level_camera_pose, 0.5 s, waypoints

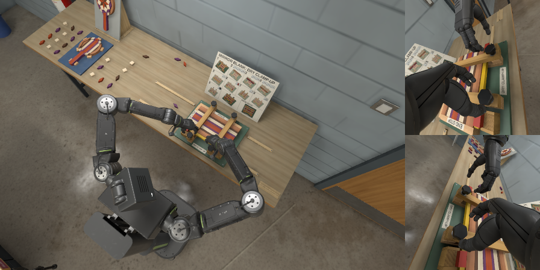R 44 1210 452, 0 100 0, -58 0 82, 50, tips 13 8 104, 20 70 105, 5 71 106, -8 34 55, -18 33 50. L -80 1211 539, 0 100 0, -100 0 -6, 50, tips 12 -8 104, 20 -70 105, 5 -70 105, -8 -34 56, -18 -33 50. Base. Camera 1355, 0 92 39, 100 0 0
R511803363500600500442500582050t500500500i500500500m500500500r500500500l500500500 L480803385500600500400500494050t500500500i500500500m500500500r500500500l500500500 B500500500

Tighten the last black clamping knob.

R511802363500600500414500550050t500499500 L480802385500600500410500455050i500499500r500500499l501500499
